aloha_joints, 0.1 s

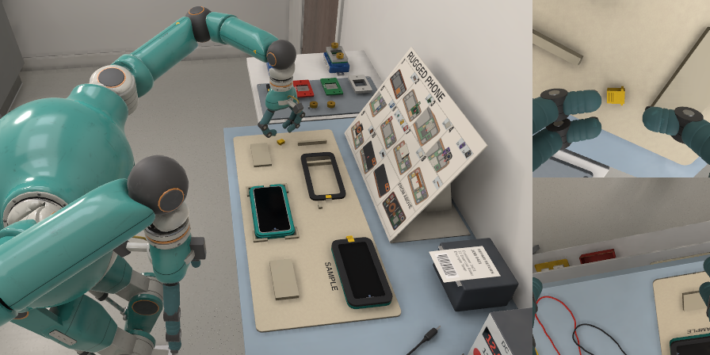R joints 59 124 -3 116 -50 101 127, 343 -358 210, 0 0 -100, 0 100 0, 126, tips 0 -75 146, 12 74 147, -12 74 147. L joints 109 85 -71 106 -79 91 -99, 502 294 48, 1 0 -100, -83 -56 -1, 29, tips 0 24 129, 12 -22 131, -12 -22 131. Torso joints 373. Base. Camera 482 -786 834, -2 75 -66, 100 1 -1
[1.900, 1.476, -1.241, 1.852, -1.385, 1.586, -1.721, 0.23, 0.000, 0.024, 0.129, 0.012, -0.022, 0.131, -0.012, -0.022, 0.131, 1.034, 2.156, -0.053, 2.028, -0.866, 1.764, 2.220, 1.00, 0.000, -0.075, 0.146, 0.012, 0.074, 0.147, -0.012, 0.074, 0.147, 0.373, 0.000, 0.000, 0.000]

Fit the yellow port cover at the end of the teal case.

[1.872, 1.487, -1.246, 1.843, -1.398, 1.563, -1.770, 0.22, 0.000, 0.024, 0.130, 0.012, -0.022, 0.131, -0.012, -0.023, 0.131, 1.034, 2.157, -0.053, 2.028, -0.866, 1.764, 2.220, 1.00, 0.000, -0.075, 0.146, 0.012, 0.074, 0.147, -0.012, 0.074, 0.147, 0.373, 0.000, 0.000, 0.000]
